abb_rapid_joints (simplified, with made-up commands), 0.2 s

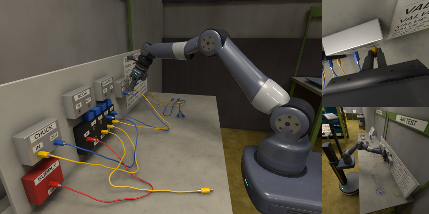R joints 28 57 36 15 62 -32, 720 -287 177, 48 1 -88, 1 -100 0, 13. Torso joints 505. Base. Camera 343 639 458, 21 -91 -37, -97 -22 0
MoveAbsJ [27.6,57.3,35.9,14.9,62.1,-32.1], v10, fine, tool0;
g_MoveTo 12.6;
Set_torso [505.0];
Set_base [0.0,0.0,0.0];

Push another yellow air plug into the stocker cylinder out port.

MoveAbsJ [27.3,58.2,34.4,14.9,61.7,-31.7], v30, fine, tool0;
g_MoveTo 0.2;
Set_base [0.1,0.0,0.0];
